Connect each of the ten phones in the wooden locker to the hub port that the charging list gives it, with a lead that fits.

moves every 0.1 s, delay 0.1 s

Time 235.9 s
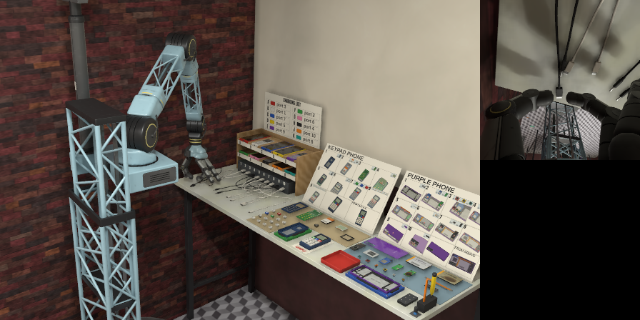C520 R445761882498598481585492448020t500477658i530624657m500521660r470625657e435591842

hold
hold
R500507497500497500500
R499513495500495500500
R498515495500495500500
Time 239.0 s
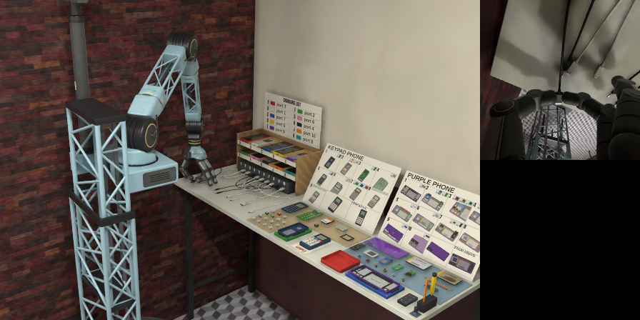C520 R445759882500599484596496472007t500483658i530600674m500513660r470600673e438588839

R519470515505452506500i500496502r500496502
R525478519505450505500
R527486522505450504500e540503481
R528492523505450503500i500498501r500498501e542509484
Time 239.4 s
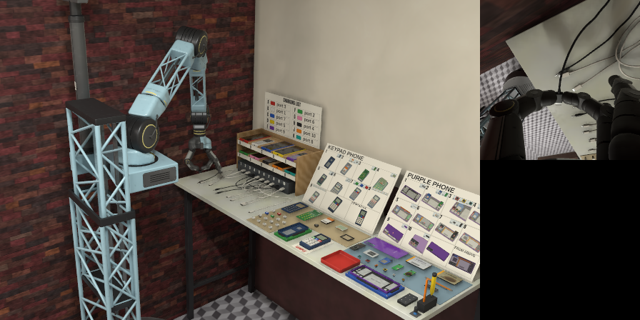C520 R454749889501600492592502539007t500483658i530596676m500513660r470596675e451584830

R530497524505451502500e541514486
R530501525505452501500e539518489
R531505526505452500500e537522490
R532507526505453498500e536525492
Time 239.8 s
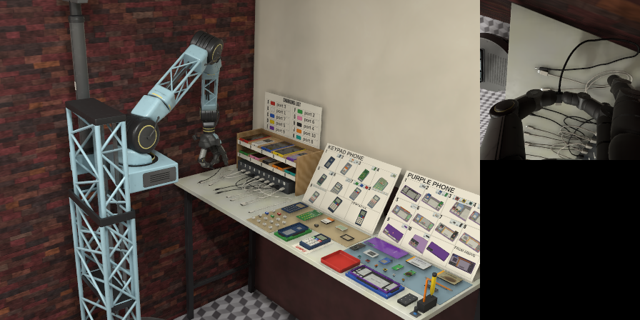C520 R466749899502600499546500589007t500483658i530595676m500513660r470595676e467591825

R533510526505454497500e535528492
R533512527505455497500e532530494
R533515526504455496500e530534495
R532517525504457495500e528535496
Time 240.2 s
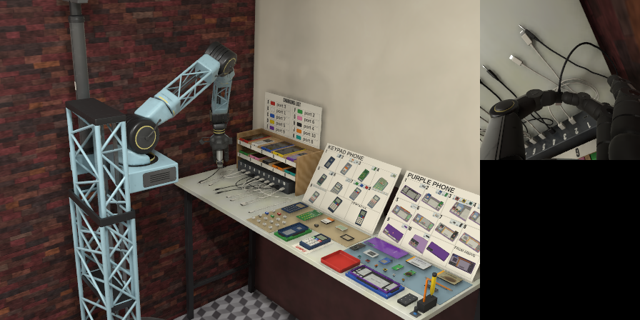C520 R479754910503600507484494599007t500483658i530595676m500513660r470595676e481604822

R531518524504460495500
R528518522504466495500
R524517518503472495500
R516512513502482496500
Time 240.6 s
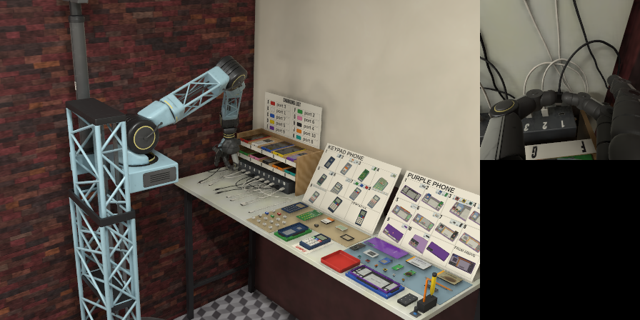C520 R491761918504599513439493579007t500483658i530595676m500513660r470595676e490618821

R510505508
R505500505
R503499503
hold
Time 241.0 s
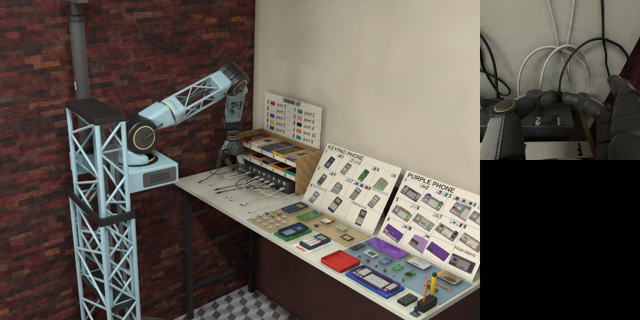C520 R494762921505599514434493574007t500483658i530595676m500513660r470595676e490621822

R501500501
hold
hold
hold
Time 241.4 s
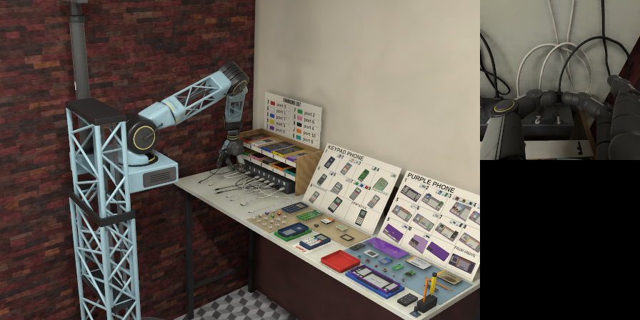C520 R494762921505599514434493575007t500483658i530595676m500513660r470595676e490621822

hold
R503499502499500500500
R505498505498499499500
R505499506
R503500504
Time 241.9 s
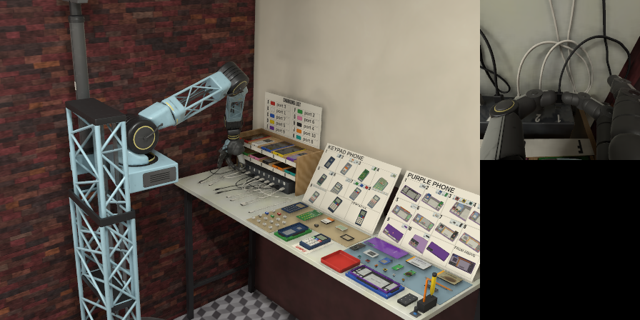C520 R495762922506599513433494574007t500483658i530595676m500513660r470595676e490622822

R503500501
R503500500
hold
R501500500
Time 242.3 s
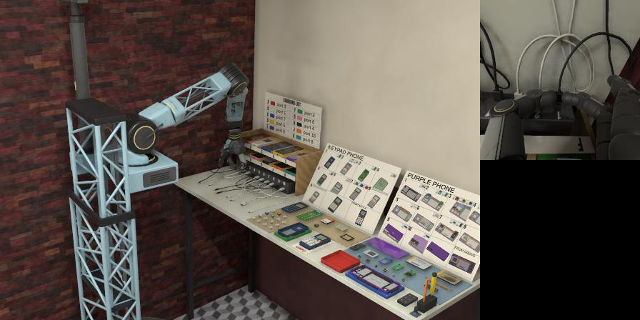C520 R497762923506599512433495574007t500483658i530595676m500513660r470595676e490623823

R501500501
R502500502
hold
hold
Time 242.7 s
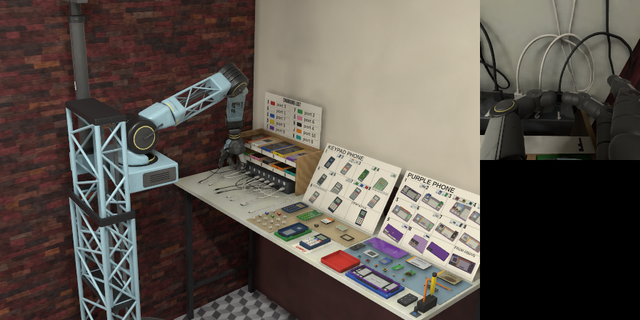C520 R497762923506599512433495574007t500483658i530595676m500513661r470595676e490623823

R501500501
hold
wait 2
R500500499
R498500498
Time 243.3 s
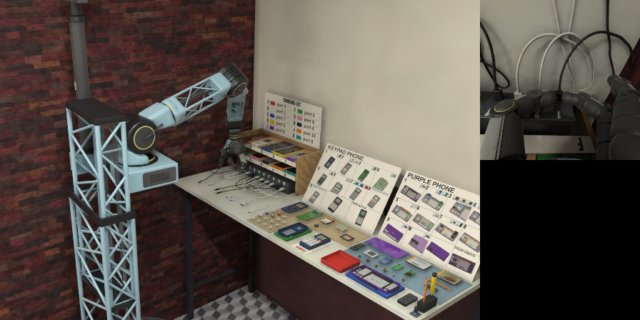C520 R497762923506599512433495574007t500483658i530595676m500513661r470595676e490623823

R497500496503497497500
R496500496505495494500e494484499
R496499497505495493500e492483500
R498499498504496494500e491487503
